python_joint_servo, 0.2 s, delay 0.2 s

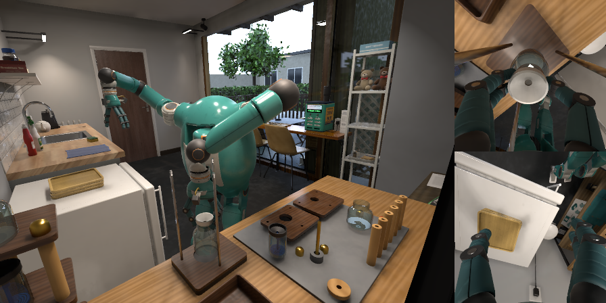R joints 74 126 -43 123 125 -99 -64, 249 -421 1158, 0 -1 -100, 0 100 -1, 126, tips 0 -75 146, 12 74 147, -12 74 147. L joints 107 64 -111 104 -78 60 -16, 456 230 907, 1 0 -100, 34 -94 0, 44, tips 0 31 145, 12 -30 147, -12 -31 147. Torso joints 481. Base. Camera 947 600 1315, -84 -47 -28, -47 88 -5
right.servo_j([1.299, 2.193, -0.759, 2.139, 2.185, -1.724, -1.121])
right.gripper.move(0.126)
right.move_thumb(0.000, -0.075, 0.146)
right.move_index(0.012, 0.074, 0.147)
right.move_middle(-0.012, 0.074, 0.147)
left.servo_j([1.866, 1.125, -1.939, 1.824, -1.366, 1.043, -0.272])
left.gripper.move(0.044)
left.move_thumb(0.000, 0.031, 0.145)
left.move_index(0.012, -0.030, 0.147)
left.move_middle(-0.012, -0.031, 0.147)
torso.move(0.481)
base.move(0.000, 0.000, 0.000)

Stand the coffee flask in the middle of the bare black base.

right.servo_j([1.297, 2.192, -0.761, 2.138, 2.183, -1.723, -1.121])
left.servo_j([1.853, 1.118, -1.942, 1.821, -1.377, 1.029, -0.267])
left.gripper.move(0.029)
left.move_thumb(0.000, 0.013, 0.140)
left.move_index(0.012, -0.017, 0.144)
left.move_middle(-0.012, -0.016, 0.143)
